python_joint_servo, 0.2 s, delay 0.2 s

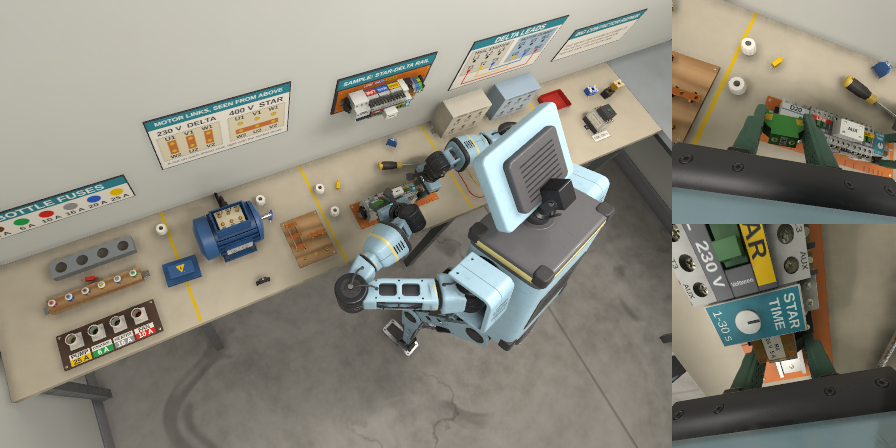R joints 83 29 -86 106 -114 88 3, 414 -94 23, 0 0 -100, 96 -28 0, 41. L joints 87 51 -80 139 -146 83 77, 449 162 173, 67 -14 -73, -17 -98 2, 41. Torso joints 465. Base. Camera 155 884 1560, 21 -36 -91, -66 -74 14
right.servo_j([1.448, 0.500, -1.493, 1.846, -1.987, 1.543, 0.048])
right.gripper.move(0.041)
left.servo_j([1.515, 0.895, -1.388, 2.421, -2.543, 1.455, 1.335])
left.gripper.move(0.041)
torso.move(0.465)
base.move(0.000, 0.000, 0.000)

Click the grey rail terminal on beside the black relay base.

right.servo_j([1.430, 0.494, -1.508, 1.816, -2.008, 1.520, 0.035])
right.gripper.move(0.031)
left.servo_j([1.520, 0.895, -1.384, 2.416, -2.537, 1.453, 1.331])
left.gripper.move(0.031)
torso.move(0.464)
